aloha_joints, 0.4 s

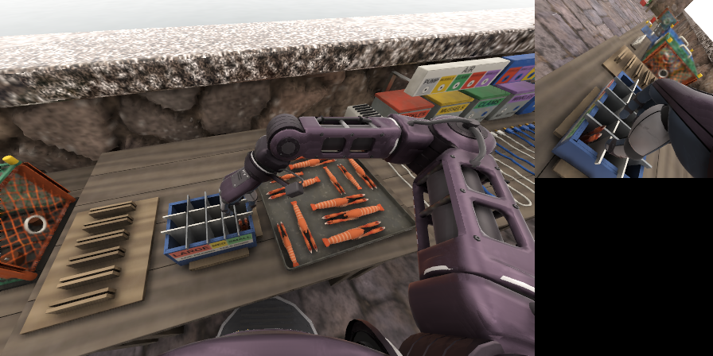R joints 92 32 -88 123 103 -55 -17, 336 54 158, 0 2 -100, -25 97 2, 20, tips 12 17 105, 13 62 106, 6 37 62, -8 34 55, -18 33 50. Torso joints 633. Base. Head -1 50. Camera 128 -4 518, 64 -2 -77, -3 -100 0
[1.608, 0.556, -1.532, 2.140, 1.803, -0.956, -0.298, 0.24, 0.012, 0.017, 0.105, 0.013, 0.062, 0.106, 0.006, 0.037, 0.062, -0.008, 0.034, 0.055, -0.018, 0.033, 0.050, 0.633, 0.000, 0.000, 0.000, -0.026, 0.872]

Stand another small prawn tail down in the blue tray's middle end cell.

[1.630, 0.549, -1.501, 2.112, 1.852, -0.986, -0.315, 0.25, 0.012, 0.017, 0.105, 0.013, 0.061, 0.106, 0.006, 0.037, 0.062, -0.008, 0.034, 0.055, -0.017, 0.033, 0.050, 0.633, 0.000, 0.000, 0.000, -0.026, 0.872]
